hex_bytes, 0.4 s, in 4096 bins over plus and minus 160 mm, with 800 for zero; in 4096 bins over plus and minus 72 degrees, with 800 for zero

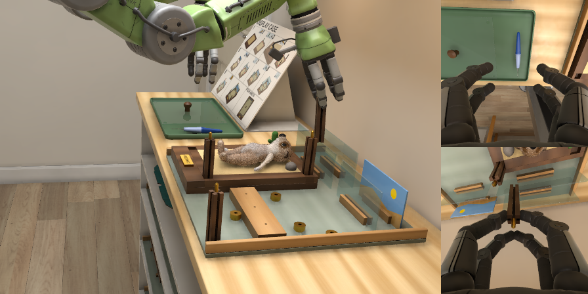R 243 262 1062, 40 92 -2, -5 4 100, 11, tips 19 -14 146, 18 13 146, -18 4 146, -18 -6 146. L -30 294 1347, -1 100 -1, 24 -1 -97, 65, tips 19 41 147, 18 -40 147, -18 -40 147, -18 40 147. Base. Camera 455, 2 34 94, 100 -7 0

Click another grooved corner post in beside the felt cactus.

9A8C8F8C578683D72FFFF80187E78A80076B73F80077673880088E7387FC7FE7FF8008008007CD800800800800800800800800800800800800800800800
